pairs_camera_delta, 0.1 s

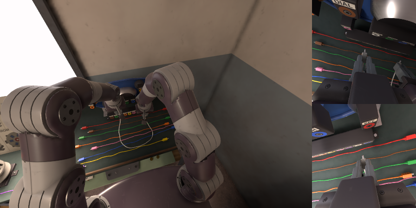R -72 62 773, -8 39 92, 97 -16 15, 12. L -214 44 696, -13 41 90, 93 -27 25, 12. Base. Camera 684, 0 -66 -75

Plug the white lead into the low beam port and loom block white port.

R: position x=-8 y=+11 z=+18 rotation rx=+0.7 ry=-2.5 rz=-2.7 grip=-11 | L: position x=+3 y=-13 z=+19 rotation rx=+0.9 ry=+2.9 rz=+3.3 grip=-11 | base forward=+0 left=+0 turn_left=+0.0
